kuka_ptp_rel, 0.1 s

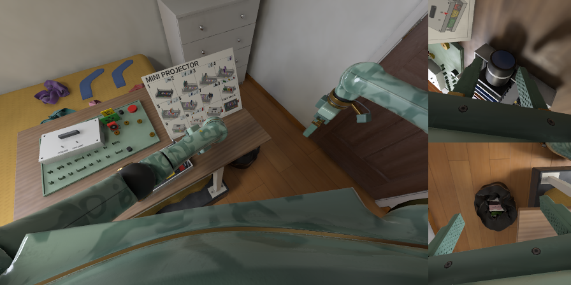R joints 36 69 -43 99 103 -101 20, 400 -442 980, 0 0 -100, -56 83 0, 110. L joints 39 -9 -63 54 44 -129 -135, 445 68 853, 20 58 -79, -76 -41 -50, 50. Torso joints 445. Base. Head -8 60. Camera 101 -9 1465, 49 -7 -87, -13 -99 0

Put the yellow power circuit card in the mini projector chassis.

R: PTP_REL {A1 0.04, A2 -0.05, A3 -0.01, A4 -0.05, A5 0.00, A6 -0.05, A7 0.01}
L: PTP_REL {A1 -1.68, A2 1.03, A3 3.94, A4 6.63, A5 0.89, A6 -5.37, A7 2.99}
